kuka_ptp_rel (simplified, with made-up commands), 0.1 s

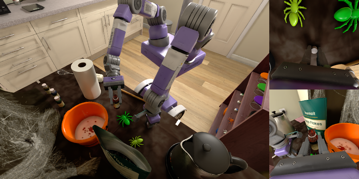R joints -27 66 -13 85 117 44 30, 583 206 177, 40 86 -31, 91 -42 0, 27. L joints 8 49 -19 97 -11 29 155, 461 319 16, 0 0 -100, -27 -96 0, 22. Torso joints 193. Camera 710 524 646, -38 -53 -75, -82 57 1

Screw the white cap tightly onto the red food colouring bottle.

R: PTP_REL {A1 0.41, A2 0.74, A3 0.19, A4 0.16, A5 -2.63, A6 1.79, A7 -0.01}
R: GRIP(17.0)
L: GRIP(13.5)
